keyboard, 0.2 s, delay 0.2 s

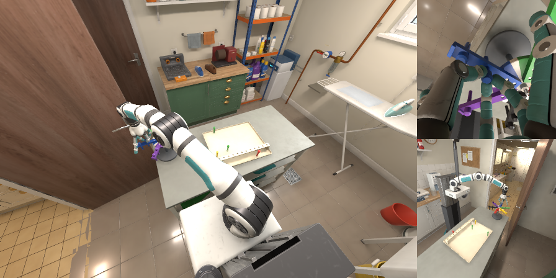R -417 720 574, 4 100 1, 100 -4 5, 12, tips 0 -12 145, 89 -29 145, 8 12 145, -9 12 145, -100 -33 140. Base. Camera 932, 0 78 63, 100 0 0

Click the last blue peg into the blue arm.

> d1 f9 s1 x12
